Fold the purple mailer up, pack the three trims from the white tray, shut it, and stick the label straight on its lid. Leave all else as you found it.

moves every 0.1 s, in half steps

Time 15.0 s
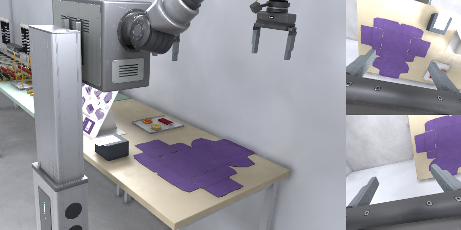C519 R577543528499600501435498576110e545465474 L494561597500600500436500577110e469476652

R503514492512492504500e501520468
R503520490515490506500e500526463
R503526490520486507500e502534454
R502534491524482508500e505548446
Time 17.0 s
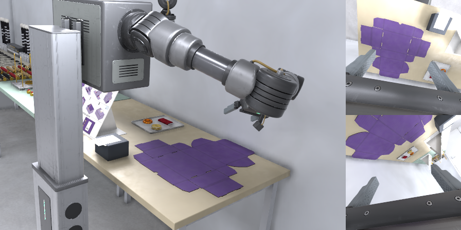C519 R565607567460555573408474470110e561554460 L494561597500600500436500577110e469476652

R457606578493466475500e541550600
R460604565487464473500e542534608
R462596554484460468500e539518609
R468588546483456465500e537506612
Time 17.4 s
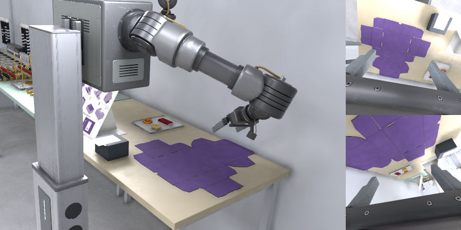C519 R557627580455569557416488448110e569562481 L494561597500600500436500577110e469476652

R478580536483454463500e534494612
R491568526482454460500e531482610
R505558516481454459500e526474603
R518548509481454459500e521468600
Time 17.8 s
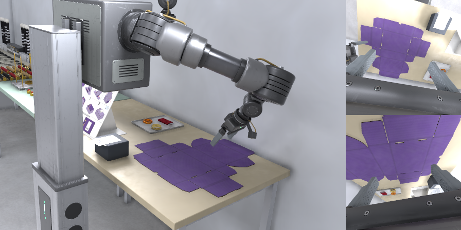C519 R556641585461586534436501424110e575559502 L494561597500600500436500577110e469476652

R530538503481456459500e515462593
R541526498481460461500e511458583
R550516497483462463500e507458575
R554508495483466465500e504458565
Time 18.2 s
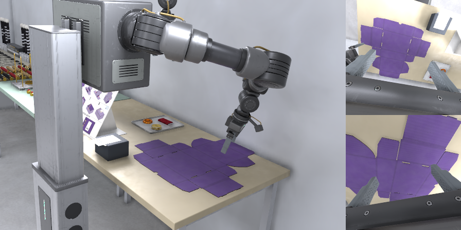C519 R565646585479597514460505408110e577552519 L494561597500600500436500577110e469476652

R552500494484470468500e501462556
R549496494486474472500e499468552
R544494495488478476500e499468539
R538492496491484481500e499474532
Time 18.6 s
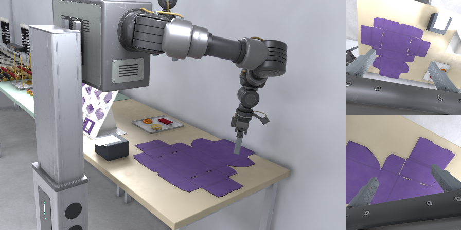C519 R574645584495600503477502403110e577545529 L494561597500600500436500577110e469476652

R528492499492490487500
R518494499496494492500
hold
hold
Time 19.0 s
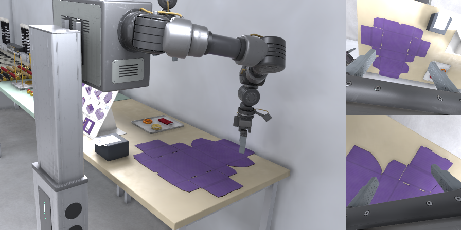C519 R578644583500600500481500402110e577542532 L494561597500600500436500577110e469476652

hold
R497508500500490500500 L506542529500464500500e499510514
R497518500500480500460 L513586557500426500460e508542536
R499524502500474500460 L516612576500406500460e517572555
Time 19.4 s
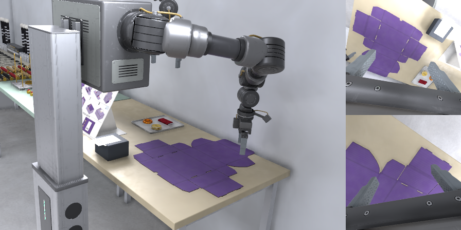C519 R577647583500600500490500401107e577543533 L496572603500600500415500552110e469479655

R502524504500474500460 L516612579500406500460e517588557
R502524501500474500460 L517612577500406500460e512590558
R498524499500474500460 L515612573500404500460
R498522499500472500460 L515610571501404498460
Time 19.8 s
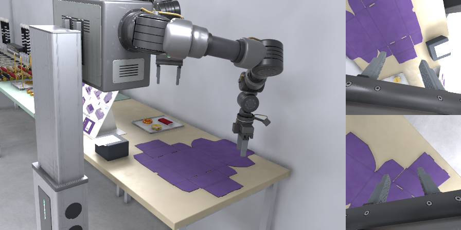C519 R578651583500600500508500400050e576545534 L499594619499600500401499490070e472497666

R498522499500474500460 L514608572501406498460
R500522500500474500460 L516610576501406498460
R500524500500474500472 L516612576501404498460
R499524502500474500500 L517612575501404498460
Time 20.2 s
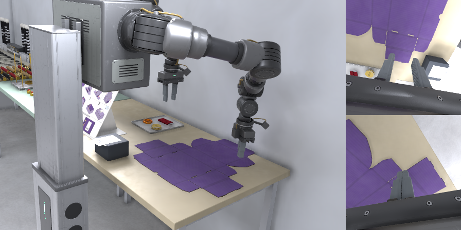C519 R577656583500600500526500404000e575547536 L502616633499600500428499431030e470517676

R500524500500474500500 L517610575501406498464
R500522500500474500500 L517610575501406498500e477588525
R498522499500474500500 L517608572501406498500
R498522499500474500500 L518608573500406500500
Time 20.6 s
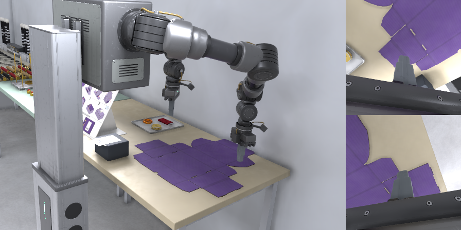C519 R577661583500600500543500410000e574549538 L505639648499600500485500401000e466535681

R498524499500472500500 L518610573501404498500
R500524500500474500500e494522501 L519610576501404498500
R500522503500474500500 L518606573501408498500
R500518500500480500500 L516588559500424497500
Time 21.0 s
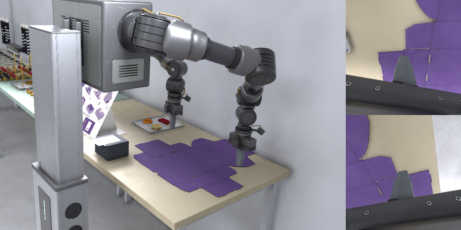C519 R577665584500600500559500419000e573553539 L508660663499600500547500411000e462554680

R498512499501484498500 L514564542500442497500
R500506497 L509534524501468498500
R498502499500496500500 L506510509501488498500
L503500500
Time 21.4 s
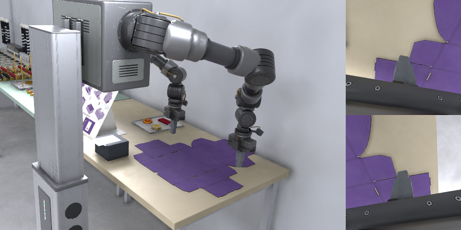C519 R577667583500600500563500423000e573554540 L509667667500600500563500423000e461561678

hold
hold
R495540506 L502538497
R492574511 L505574496
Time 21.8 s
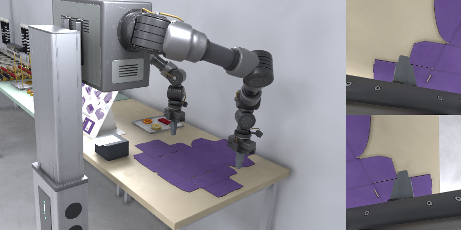C519 R577671584500600500563500423000e572556541 L510671667500600500563500423000e462563677

R491578508 L504578495
R498552506 L504550501
R500524500 L500524500
R498508499
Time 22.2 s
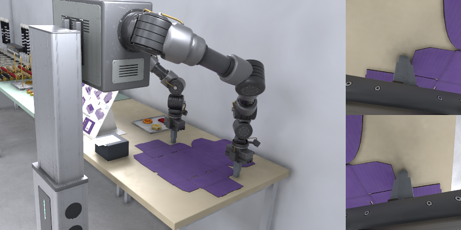C519 R576680585500600500563500423000e567564545 L510680667500600500563500423000e464570670

hold
hold
R495504504 L503504492
R490502507 L507502488
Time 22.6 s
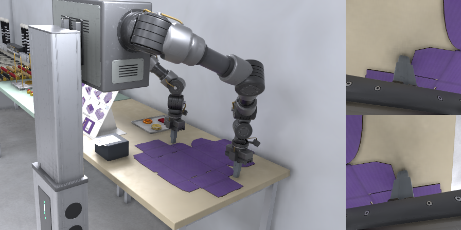C519 R576680585500600500563499423000e567565545 L510680666500600500563501423000e464571670

R487500510 L509500484
R489498512 L511498486
R494490508 L507490490
R496480505 L504480495
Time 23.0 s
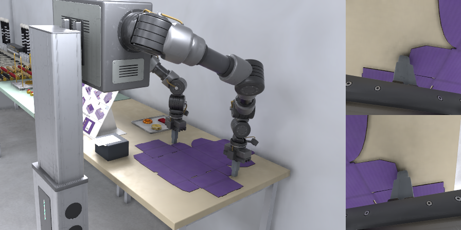C519 R575679587500600499563499423000e567564546 L512679665499600500563501423000e465570669

R495470506 L506470492
R493468510 L507468490
R492468511 L508468489
R493474510 L509474492
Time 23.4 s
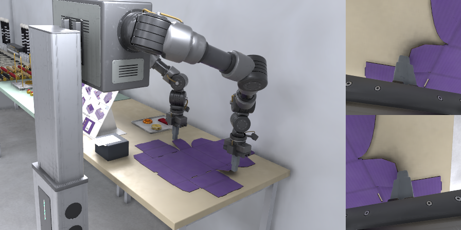C519 R574673587501600499563499423000e569560545 L512673664499600501563501423000e465567671

R501490498 L499490502
R512510487 L489510514
R515530483 L487530518
R507540490 L492542511
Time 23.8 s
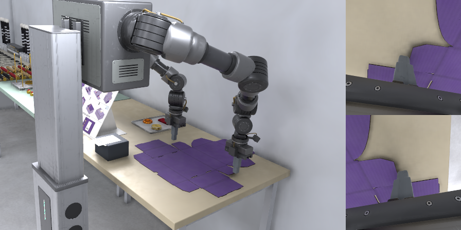C519 R576676586500600500563500423000e569561544 L511676666500600500563500422000e463567672

R496534502 L501534496
R490516513502502501500 L510514487498500499500
R488494516513502510500 L512494484488500489500
R489478512524500518500 L510478487477500481500
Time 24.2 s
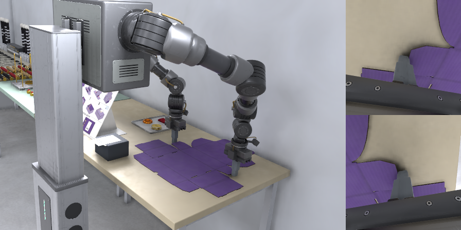C519 R575679587496600504562506422000e568564544 L512679664504600495563494423000e463570671

R485466517531500525500 L513466482469500475500
R481462523533500527500 L519462477467500473500e446486552
R475462531533500527500 L524462471467500473500
R470464537529498524500 L530462463471502476500
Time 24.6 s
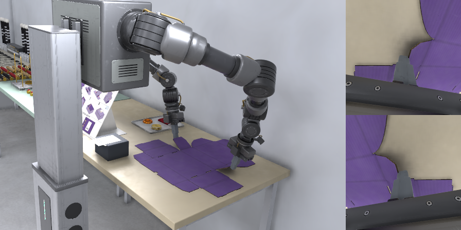C519 R572671590480595524559532426000e573562531 L514671661520595475560468427000e452568682

R465470544524498518500 L536466457477502481500
R469474542514500511500 L534474461487500488500
R466480542e499494514 L535482459
R461492546e492498534 L536492452
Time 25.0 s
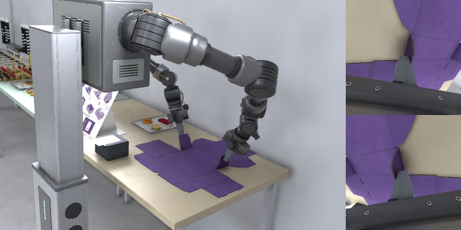C519 R565667599474591532557542429000e573562529 L522667653527591468557458429000e451568683

R458506551497500498500 L541504448503500502500
R458518551492500494500 L542518449507500508500
R462534549490500493500 L540534452510500510500
R466546542490500493500 L534546458510500507500
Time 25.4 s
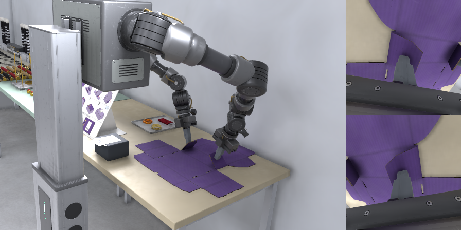C519 R557671609477593528559536428000e569564541 L530671643522593472559464427000e462570672

R476550529 L524550471
R483546520 L514546481
R491528508 L507528490
R496508502500500497500 L501508496502500501500
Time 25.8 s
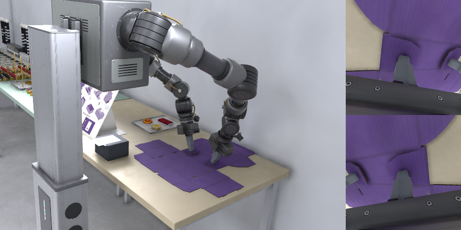C519 R555677612479594526559534427000e563569548 L532677640522594474559466427000e467575662

R505482494490500493500 L494480505510500510500
R515452479479500485500 L483452520519500519500
R535436459474500478500 L468436543526500522500
R546438442474500478500 L450438558526500522500
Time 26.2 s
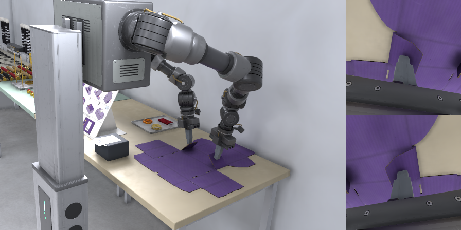C519 R559669607490599513562517423000e566562550 L528669645511599487562483424000e470568665

R553454432473500480500 L441452566526500522500
R553468428476500482500 L440468568523500519500
R539492414484500488500e522474467 L427492555515500513500
R522510402 L409510542
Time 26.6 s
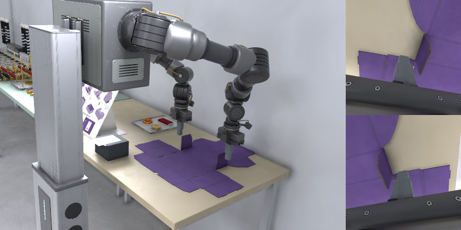C519 R567665591500600500563500422000e570554547 L515664657500600500563500422000e468561671

R508518392 L395518532
R505516392 L394518526e425502564
R505520389 L393520528
R505524392 L398524527
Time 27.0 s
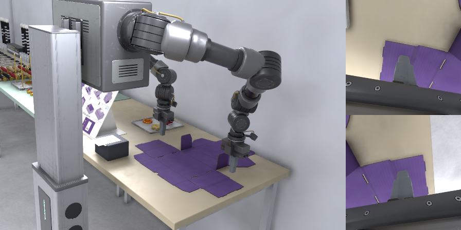C519 R569668569500600500563500422000e575554529 L493668662500600500563500422000e453562684

R503532398e506522408 L399532525
R501538404e498530412 L405540522
R498538422e496522435 L422538515
R498530442e495514459 L446530510
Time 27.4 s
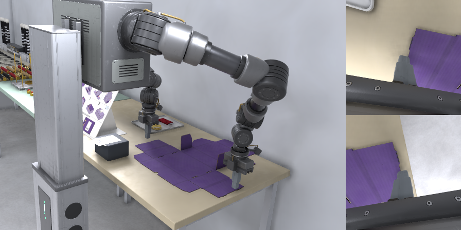C519 R569675552500600500563500422000e576558513 L476675666500600500563500422000e438565691

R498518469 L469518505
hold
hold
hold
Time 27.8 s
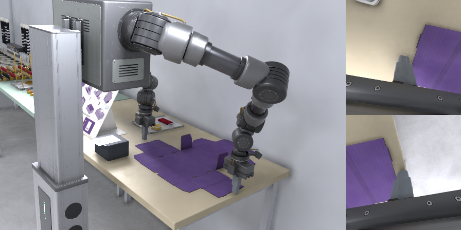C519 R569677549500600500563500422000e575559510 L474677667500600500563500422000e435566692

R500500500
R497506500 L502506497
R496518502 L506518492
R494520505 L508520486
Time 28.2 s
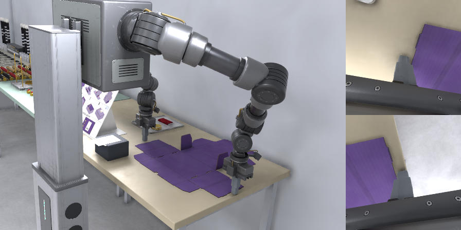C519 R568679550500600500563500422000e575561511 L475679665500600500563500422000e436567691

R494514508 L510512487
R493504510 L510504490
R493500510 L507500490
R491492508 L505494494
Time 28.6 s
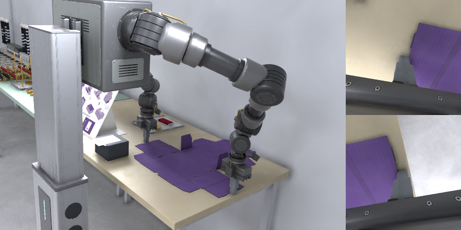C519 R567680551500600500563500422000e574562512 L476680664500600500563500422000e438569689

R495480506 L502480497
R494466508 L505466494
R492458511 L508458489
R487456515 L512454484
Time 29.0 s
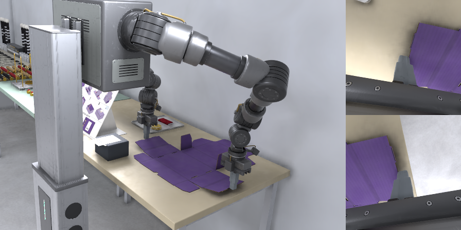C519 R567673552501600499563499422000e576559511 L476674663499600501563501422000e438566691

R485456521 L518456479
R492472511 L511470488
R509496492 L496496509
R519528477 L482528524
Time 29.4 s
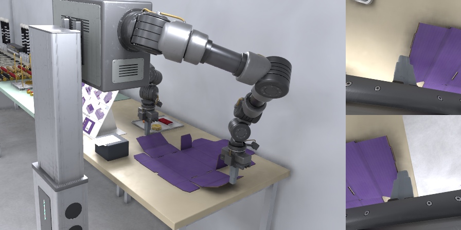C519 R567670552500600500563500422000e577556511 L477670663500600500563500422000e438563692

R518558476 L481558523
R510562487 L488562513
R498544499 L500544500
R493518510 L509518492
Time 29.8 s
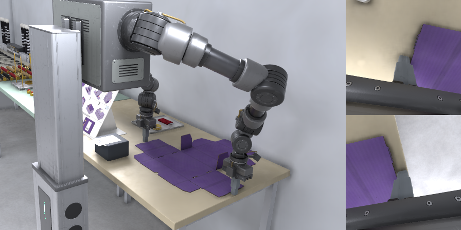C519 R568680550500600500563500422000e574562511 L475680665500600500563500422000e436569690

R490504513 L510504487
R489496512503500502500 L510496487498500496500
R493488510506500505500 L507488490495500494500
R490480513513500510500 L510480490488500489500
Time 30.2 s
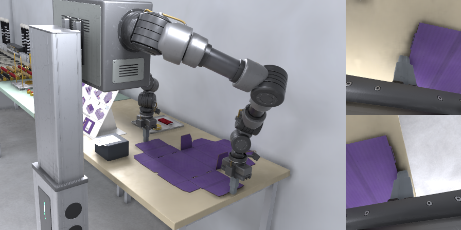C519 R567679551498600502563502422000e574562510 L476679663502600498563497422000e436569690

R488472516518500513500e507478468 L512472487483500485500
R484468518523500519500 L514468481477500481500e459480525
R481462523526500522500 L519464477474500478500e451480526
R477460531528500523500 L524460471472500477500
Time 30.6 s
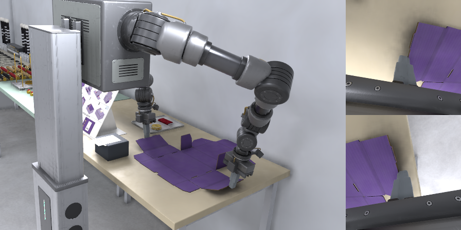C519 R565672553487598515561520424000e575558502 L478673662513598485562480424000e428565695

R473458537526500522500 L529456464474502478500
R466458542523500517500 L535456459477502483500
R464460545514500511500 L538458456486500489500
R468456543 L535456459
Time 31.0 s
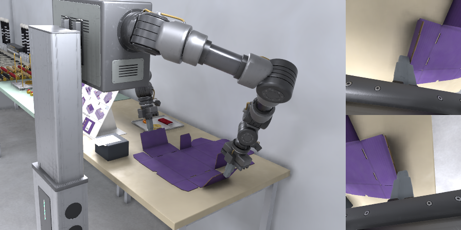C519 R560664560478594527559534427000e575555497 L484664654522594473559465427000e423563697

R468454543502500501500 L534454458500500500500
R465456544497500498500 L534458458503500502500
R464464543495500496500 L536462457505500504500
R462470549494500495500 L537470453506500505500
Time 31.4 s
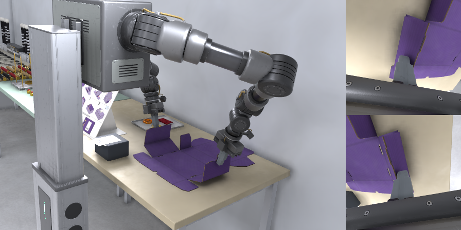C519 R553656568480595525559532426000e577552502 L490656646520595475560468426000e431560696

R459476552492500494500e507490572 L542478449508500506500
R457484555492500494500 L546484444508500506500
R454492556494500495500 L546492444505500506500e580498459
R476496529495500496500 L523496472504500505500e549496474
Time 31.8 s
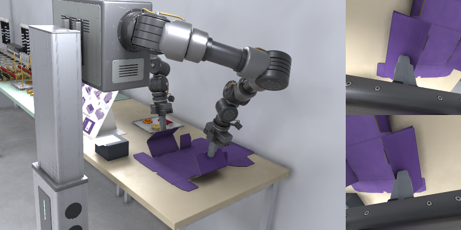C519 R545653579483597520560526425000e578552516 L499653636516596479561474425000e446559690

R514500481494498495500 L484502518506500505500e502488504
R548506438492500494500 L450506560508500506500
R563510422492500491500 L436512577510500507500
R566512417488500489500 L432512582513500510500
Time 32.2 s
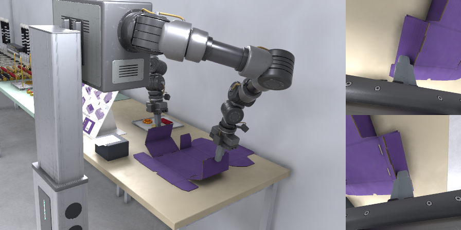C519 R554654568488598515562519424000e578550512 L489655647512598485562481424000e442557693

R566508417486500489500 L431508583514500511500
R557504420482500487500e503478470 L432504572517500515500
R537502423480500483500e502482487 L432504552520500517500
R499506427482500484500e500494493 L430506513518500516500
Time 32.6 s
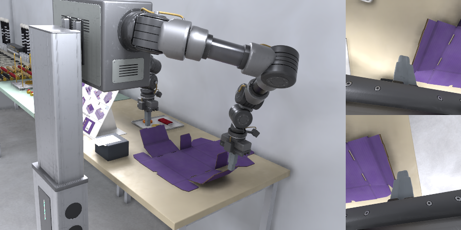C519 R563656552498600503563503422000e578546505 L476656660502600497563496422000e435554696

R456510428 L420510473
R425516430 L417516441e488526496
R408524437 L418524422e493538490
R407538464e484558488 L446538415
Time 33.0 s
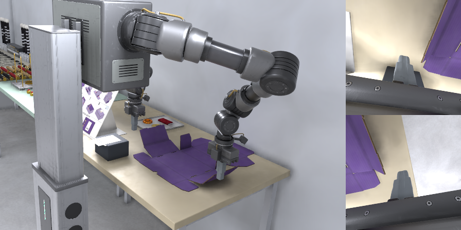C519 R549659539500600500563500422000e577550499 L460659648500600500563500422000e434558696

R416560503e481578526 L486560418500500500500
R431576539 L525576426
R442584559 L545582432
R456566552 L542566446
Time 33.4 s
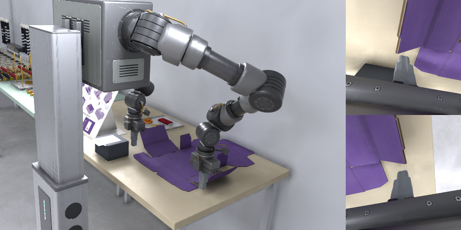C519 R535674546500600500563500422000e573566509 L465674633500600500563500422000e442572685

R474534528 L521534471
hold
L498498499
hold
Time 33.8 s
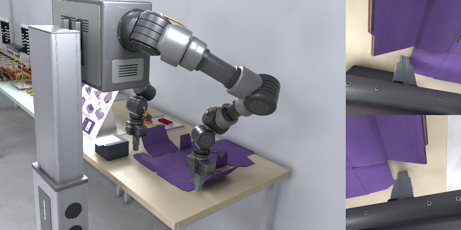C519 R533676548500600500563500422000e571570513 L466676631500600500563500422000e445576681

hold
hold
R502500501
hold
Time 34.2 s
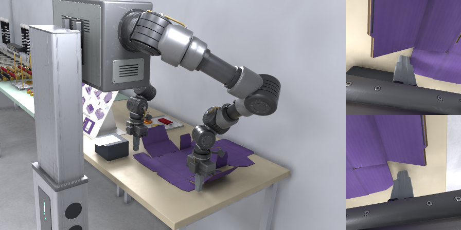C519 R534677548500600500563500422000e571570513 L466677631500600500563500422000e445576681

L500500500
hold
hold
hold
